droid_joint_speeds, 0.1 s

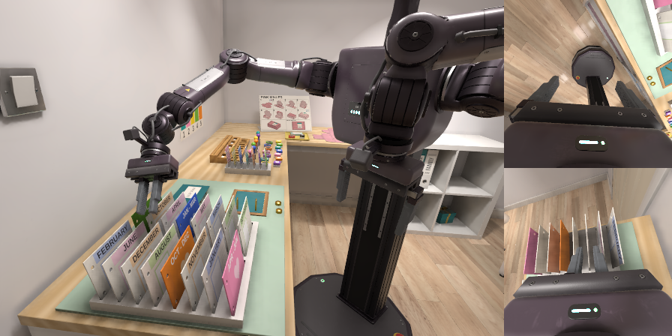R joints 101 41 -126 71 -16 29 -79, 702 -187 166, 42 58 -70, 68 -71 -18, 20. L joints 122 45 -115 117 -76 28 159, 397 162 222, -15 -10 -98, -1 -99 10, 110. Torso joints 718. Base. Camera 839 348 465, -59 -72 -36, -78 63 3

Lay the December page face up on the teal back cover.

[-0.16, -0.04, 0.01, -0.06, 0.10, -0.05, -0.03, 0.82, 0.00, -0.01, 0.00, -0.01, 0.00, 0.00, 0.00, 0.00, -0.001, 0.000, 0.000, 0.00]
